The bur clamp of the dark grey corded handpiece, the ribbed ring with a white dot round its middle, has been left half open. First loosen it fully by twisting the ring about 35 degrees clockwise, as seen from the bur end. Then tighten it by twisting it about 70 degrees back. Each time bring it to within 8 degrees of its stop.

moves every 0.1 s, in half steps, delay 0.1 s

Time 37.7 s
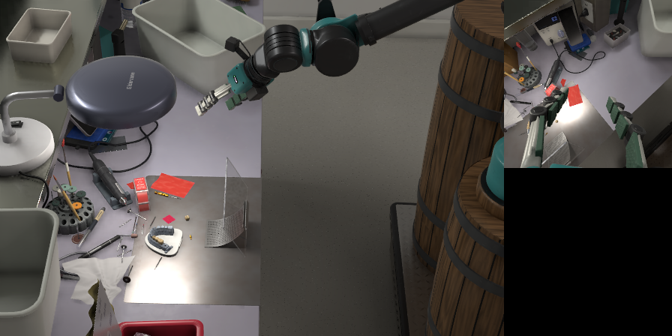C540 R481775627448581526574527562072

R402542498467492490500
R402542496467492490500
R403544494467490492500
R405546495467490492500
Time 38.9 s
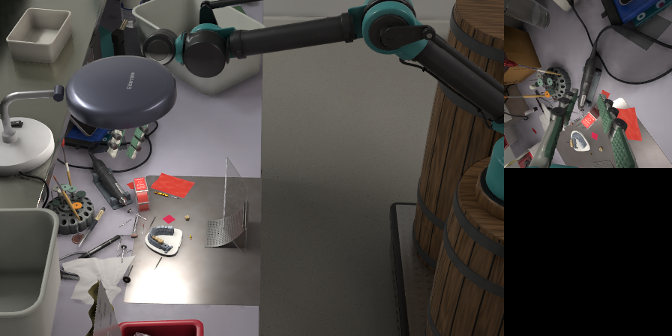C540 R431802623464588469572547551040

R494502499
R498498498498500502500
hold
hold
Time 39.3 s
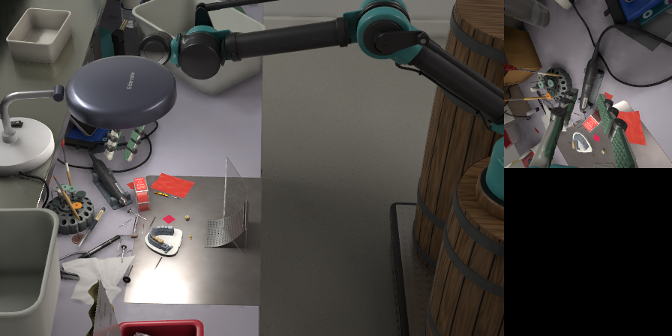C540 R430803623464587467572548550040

hold
hold
hold
R504494501
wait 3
R497506495500500498500
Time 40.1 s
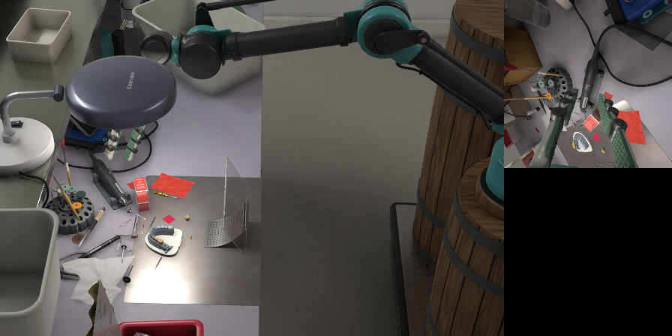C540 R430802623464587467572549550040

R490518490503500495500
R485530486504498491500
R483534484505498487500
R483534486506500485500
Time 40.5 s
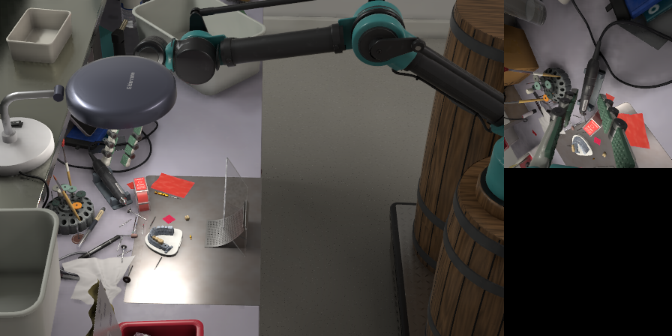C540 R428807620469590469574544552040

R487530487506500483500
R490522491504500484500
R494516492503500488500
R497510495504500493500
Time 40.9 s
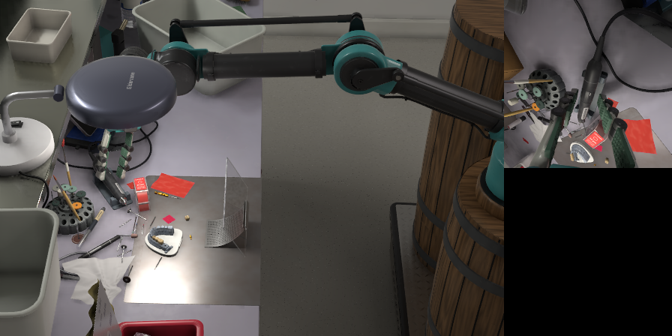C540 R424814618480594472578533553040

R499506496
R500500500500500498500
hold
hold
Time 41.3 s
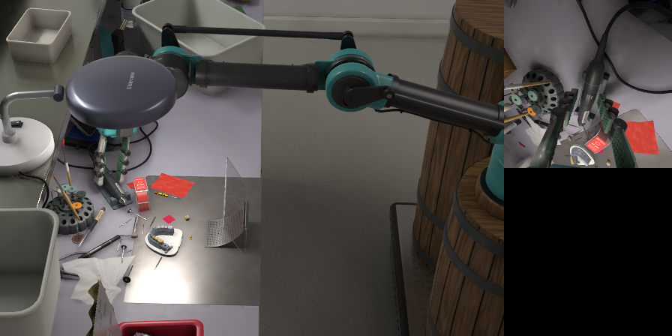C540 R424815617483595474579529553040

R504498501500500502476
hold
R504496501500500500500
hold
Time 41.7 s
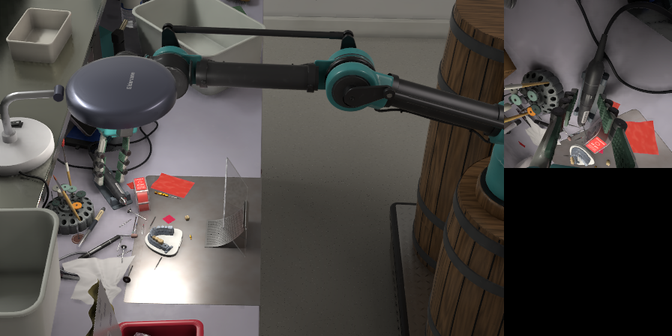C540 R424816617482595474579530553039

hold
hold
hold
hold
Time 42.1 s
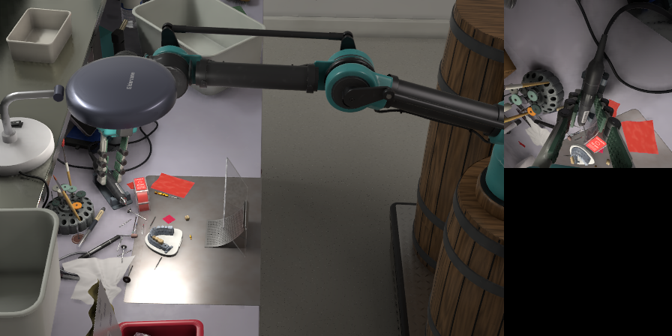C540 R424815617482595474579530553026

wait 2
R502500498
R500504498500500502500
R500504498494500507500
R502506500491498514500
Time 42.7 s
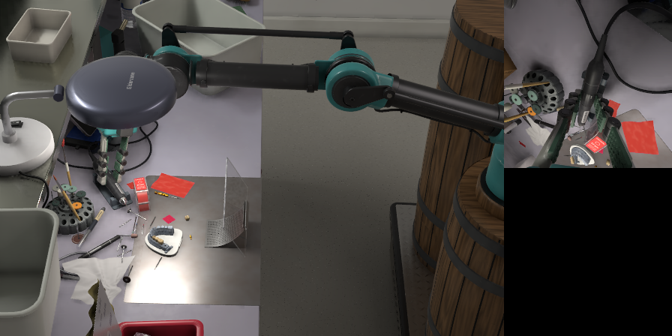C540 R424815617480594472578532553026

R504506501487498522500
R504506501484498525500
R504506501484498525500
R504506501484498527500
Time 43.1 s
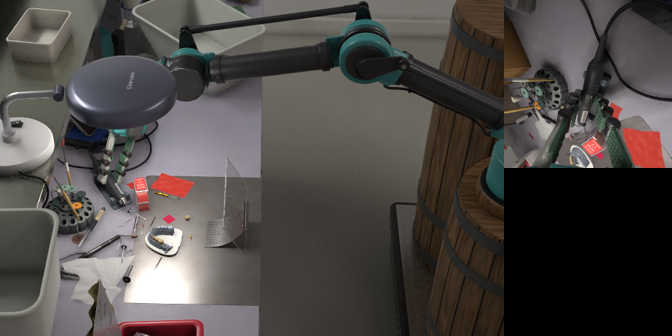C540 R424816617465585461570551550026

R504506501484498527500
R504506501484498527500
R504506501484496525500
R504506501484496525500
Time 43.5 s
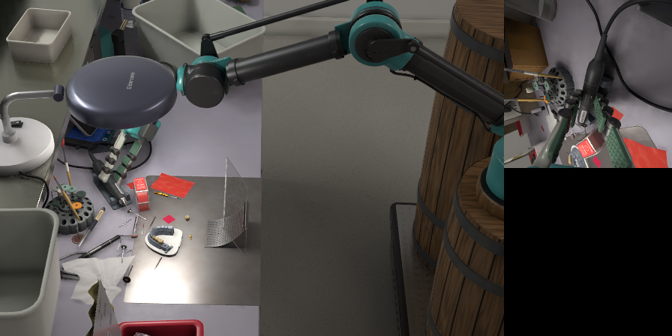C540 R425816618450571450556571543026

R502504500487498520500
R502504500491498514500
hold
hold
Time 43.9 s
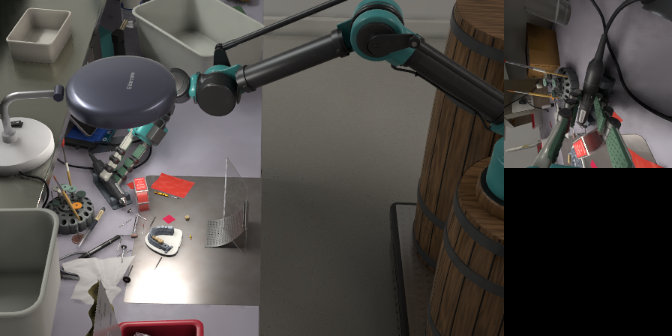C540 R425817618442560445547580538026

R500502498500500500500
hold
hold
R500500498504500493500
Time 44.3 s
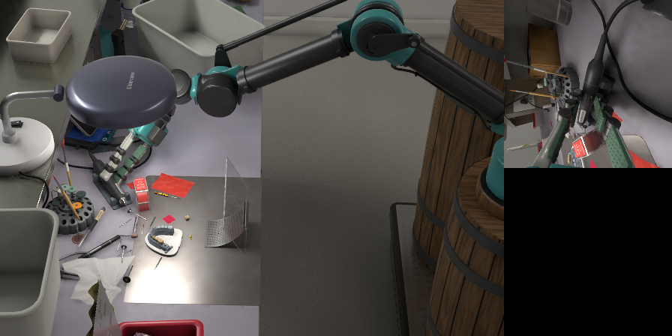C540 R425817618442560445547580538026

R500500498510500484500
R498500498514502476500
R498500498516502475500
R498500498516502473500
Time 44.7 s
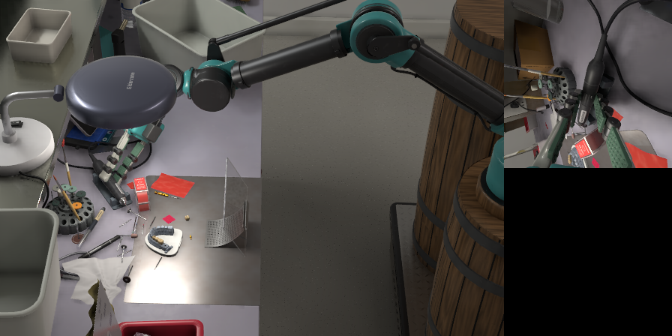C540 R425816618451572451558569544026

R497500495517502471500
R497502495519502472500
R497502495518502473500
R497502497516502473500
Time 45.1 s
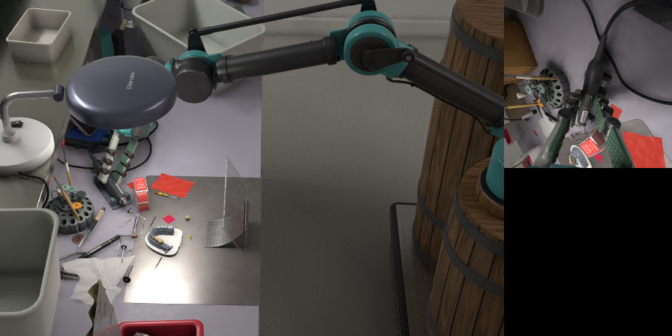C540 R424816617467587463571549550026

R497502497516502473500
R497504497515502479500
R498504498510502484500
R500500498
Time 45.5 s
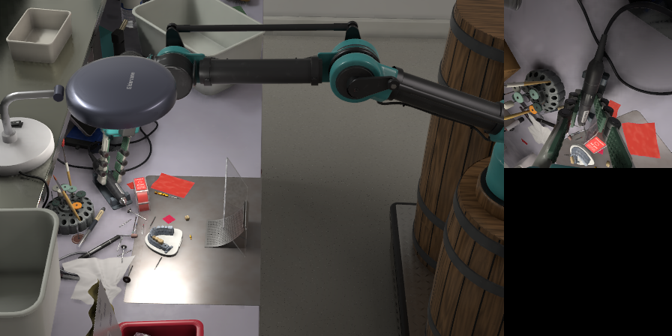C540 R424815617481594473579531553026

R502498500502500498510
R502498500500500500506
hold
hold
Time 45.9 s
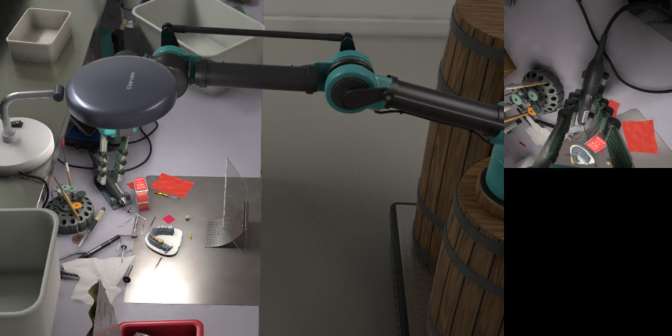C540 R424815617483595473579530553026

hold
hold
R504496501500500502500
R504496501496500507500
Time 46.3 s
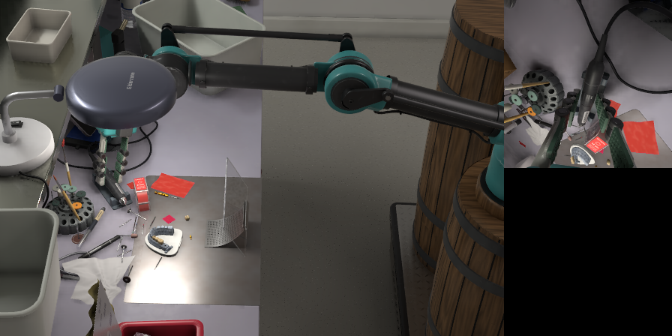C540 R424816617482595473579530553032

R503496503491498514500
R505496503486498524500
R505498503484498527500
R508498502481498528500
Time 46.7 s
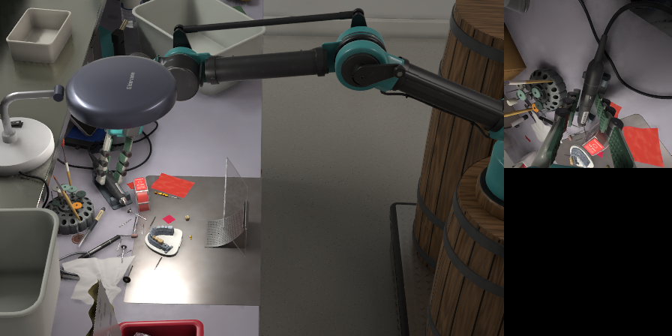C540 R424816617469588465573546551032

R505498503481496528500
R505498505481496530500
R503498503481496530500
R505498503481498528500
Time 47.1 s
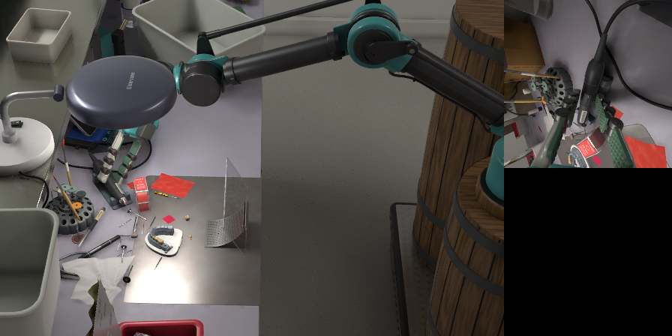C540 R425816618452573452559568544032

R505498503482498527500
R503498503484498523500
R502500502490498518500
R502500500494498509500
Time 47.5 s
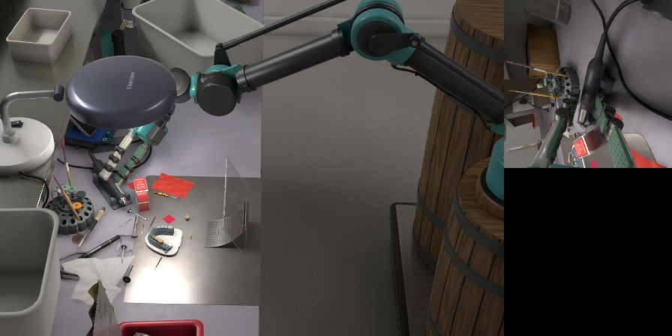C540 R426817618441558444546581537032

hold
hold
R500498500500500500484
hold
hold
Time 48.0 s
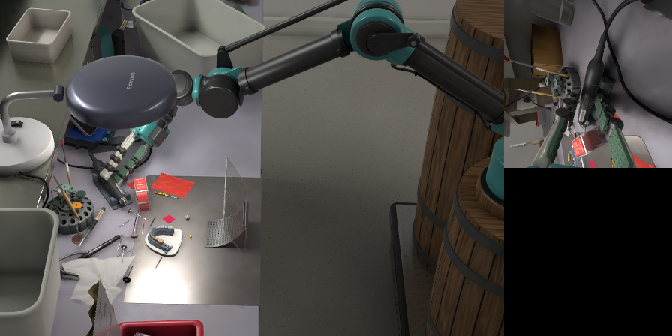C540 R426817618441557443545582536032

hold
hold
hold
hold
